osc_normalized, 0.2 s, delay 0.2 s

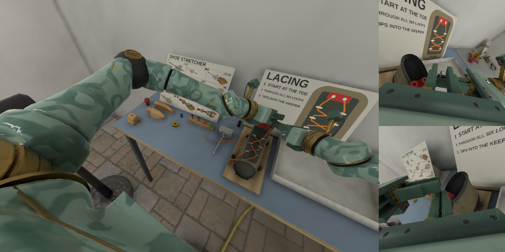R 608 -28 210, 61 70 -36, 62 -71 -33, 3. L 621 -18 236, 63 -70 -34, -60 -71 37, 20. Base. Camera 134 43 574, 58 37 -72, 54 -84 0

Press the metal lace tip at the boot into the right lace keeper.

[0.003, -0.028, 0.002, 0.050, 0.001, -0.096, 1.00, -0.067, 0.118, 0.065, 0.056, 0.033, 0.076, 0.64, 0.000, 0.000, 0.000]
